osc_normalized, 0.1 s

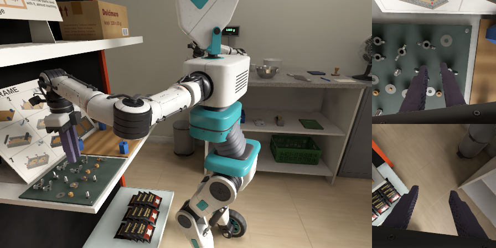R 374 -354 132, 41 -20 -89, -44 -90 0, 58. L 334 546 46, 1 0 -100, 51 -86 0, 24. Base. Camera -311 896 435, 46 -79 -40, -87 -50 -1

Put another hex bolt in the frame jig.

[0.000, 0.000, 0.000, 0.000, 0.000, 0.000, 0.10, -0.074, 0.109, -0.013, 0.000, 0.000, 0.000, 0.62, 0.000, 0.000, 0.000]
